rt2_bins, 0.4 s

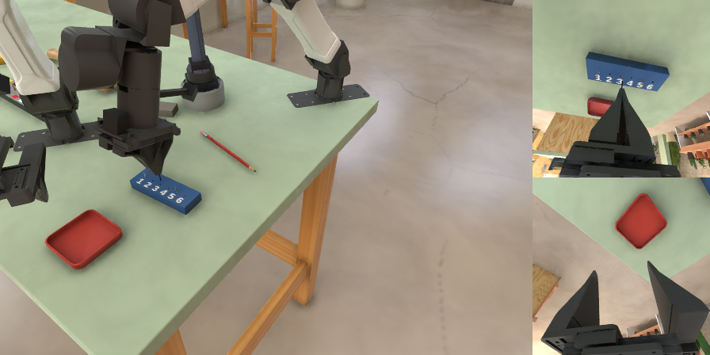R 397 -297 128, 7 2 -100, -4 100 1, 75. L 297 -123 57, 20 -23 -95, 75 66 -1, 0. Camera 792 -89 451, -71 22 -67, 29 96 1

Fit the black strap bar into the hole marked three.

0 128 128 128 128 128 128 0 127 128 123 128 128 129 255
